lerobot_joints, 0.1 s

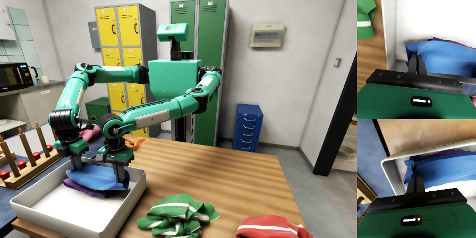R joints 99 21 -120 58 -68 71 -148, 763 -206 79, 0 1 -100, 0 100 1, 3. L joints 84 -2 -86 39 83 -87 40, 767 -7 80, 0 0 -100, 0 -100 0, 4. Torso joints 594. Base. Camera 1189 341 516, -89 -26 -38, -28 96 0
{"right_j1.pos": 98.5, "right_j2.pos": 21.1, "right_j3.pos": -120.5, "right_j4.pos": 58.5, "right_j5.pos": -67.5, "right_j6.pos": 71.0, "right_j7.pos": -148.4, "right_grip.pos": 3, "left_j1.pos": 83.6, "left_j2.pos": -1.8, "left_j3.pos": -86.2, "left_j4.pos": 38.7, "left_j5.pos": 82.7, "left_j6.pos": -87.2, "left_j7.pos": 40.1, "left_grip.pos": 4, "t1.pos": 594.5, "forward.pos": 0.0, "left.pos": 0.0, "turn_left.pos": 0.0}

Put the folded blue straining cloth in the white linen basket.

{"right_j1.pos": 98.4, "right_j2.pos": 21.0, "right_j3.pos": -120.6, "right_j4.pos": 58.4, "right_j5.pos": -67.8, "right_j6.pos": 70.8, "right_j7.pos": -148.2, "right_grip.pos": 4, "left_j1.pos": 83.4, "left_j2.pos": -1.7, "left_j3.pos": -86.4, "left_j4.pos": 38.7, "left_j5.pos": 82.4, "left_j6.pos": -87.1, "left_j7.pos": 40.1, "left_grip.pos": 5, "t1.pos": 594.4, "forward.pos": 0.1, "left.pos": 0.0, "turn_left.pos": 0.0}
